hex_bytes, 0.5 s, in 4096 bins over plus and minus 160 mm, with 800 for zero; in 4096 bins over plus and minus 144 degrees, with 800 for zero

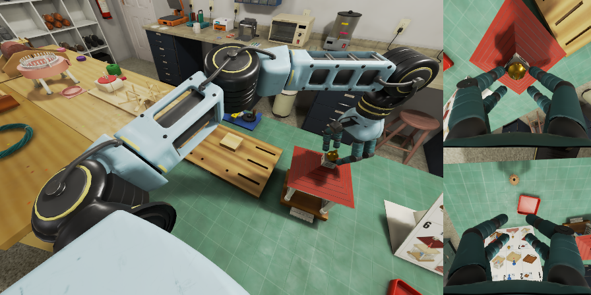R 490 271 -94, 0 100 0, -83 0 55, 26, tips 19 -22 131, 19 21 131, -19 22 131, -19 -21 131. L 322 356 307, 0 100 0, -30 0 95, 35, tips 19 25 131, 19 -26 131, -19 -25 131, -19 25 131. Base. Camera 590, 0 74 67, 100 0 0

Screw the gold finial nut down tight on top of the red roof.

800800800800800800C4480080080080080080080080080080080080083D89B8037FF7FC5CDB03800800800800800800800800800800800800800800800
